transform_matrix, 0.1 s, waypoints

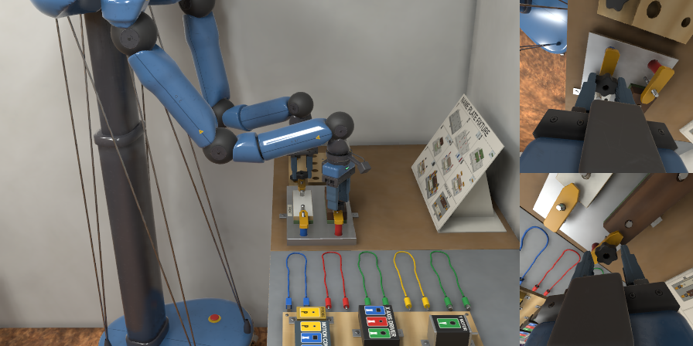R 578 -94 108, 0 0 -100, 36 93 0, 48. L 435 82 93, 1 0 -100, 95 32 1, 35. Base. Camera 830 -1653 964, -26 86 -44, 96 28 -3
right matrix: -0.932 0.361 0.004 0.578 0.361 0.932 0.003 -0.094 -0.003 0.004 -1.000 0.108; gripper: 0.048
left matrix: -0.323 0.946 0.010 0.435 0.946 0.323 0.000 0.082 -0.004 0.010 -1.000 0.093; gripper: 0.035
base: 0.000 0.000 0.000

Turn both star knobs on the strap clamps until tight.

right matrix: -0.928 0.373 -0.003 0.577 0.373 0.928 0.001 -0.094 0.003 -0.001 -1.000 0.105
left matrix: -0.321 0.947 0.013 0.436 0.947 0.321 -0.001 0.082 -0.005 0.012 -1.000 0.090; gripper: 0.023
